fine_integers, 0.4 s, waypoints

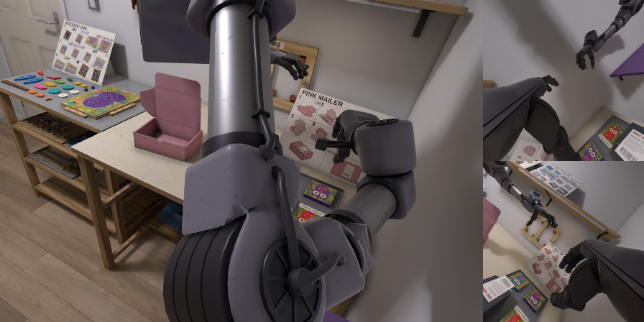R 312 -173 370, 23 45 -86, 41 76 50, 47, tips 15 15 124, 23 77 125, 5 78 125, -11 40 66, -27 38 59. L 310 170 370, 23 -44 -87, -40 77 -50, 96, tips 15 38 107, 29 -132 105, 5 -133 105, -19 -133 102, -45 -125 82. Base. Camera -87 -618 676, 30 77 -56, 95 -29 12
31225,-17321,36992,7064,28323,7682,4713,1478,1546,12442,2324,7742,12530,500,7775,12504,-1133,4031,6564,-2706,3765,5924,31004,17006,37025,-7033,28333,-7586,9600,1514,3756,10687,2901,-13204,10487,500,-13291,10537,-1897,-13317,10153,-4499,-12513,8152,0,0,0

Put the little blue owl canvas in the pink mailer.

31185,-17320,36968,7062,28335,7659,4708,1489,1554,12444,2291,7676,12556,500,7701,12509,-1146,4015,6509,-2729,3759,5932,30976,16990,37002,-7042,28318,-7607,9600,1524,3773,10642,2891,-13220,10475,500,-13293,10530,-1888,-13301,10179,-4469,-12556,8170,-543,-2746,-1473
